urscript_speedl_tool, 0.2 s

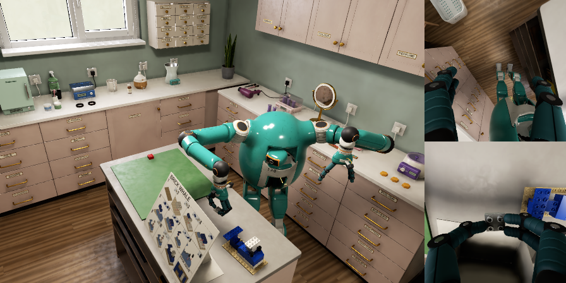R 75 978 1053, 0 100 1, 70 0 -71, 25, tips 0 -22 129, 12 21 130, -12 21 130. L 626 839 1152, 0 100 0, -100 0 -6, 126, tips 0 75 145, 12 -74 147, -12 -74 147. Base. Camera 1105, 3 50 86, 100 -5 0

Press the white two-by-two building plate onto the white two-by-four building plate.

speedl(in_tool([-0.018, 0.291, -0.031, 0.01, 0.02, 0.10]), a=5) # right
rq_move(233) # right
set_thumb([0.000, 0.000, 0.000]) # right
set_index([0.000, 0.000, 0.000]) # right
set_middle([0.000, 0.000, 0.000]) # right
speedl(in_tool([0.000, 0.000, 0.000, 0.00, 0.00, 0.00]), a=5) # left
rq_move(0) # left
set_thumb([0.000, 0.000, 0.000]) # left
set_index([0.000, 0.000, 0.000]) # left
set_middle([0.000, 0.000, 0.000]) # left
set_base([0.000, 0.000, 0.00])
